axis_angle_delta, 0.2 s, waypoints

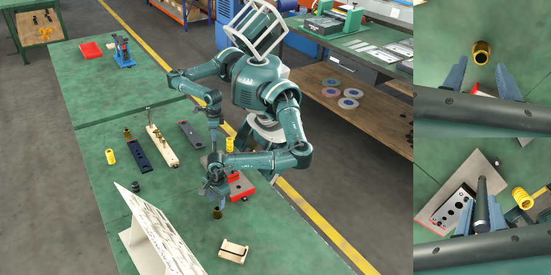R 313 89 163, 0 0 -100, -50 -87 0, 20. L 461 377 81, 0 0 -100, 25 -97 0, 46. Base. Camera 860 1150 1067, -34 -72 -61, -89 46 -4

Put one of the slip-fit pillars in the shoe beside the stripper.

right position: 0.1 -0.1 -1.3; rotation: 0.47 0.88 0.03 0.5; gripper: 0.0
left position: 0.0 0.0 0.0
base: 0.0 0.0 0.0
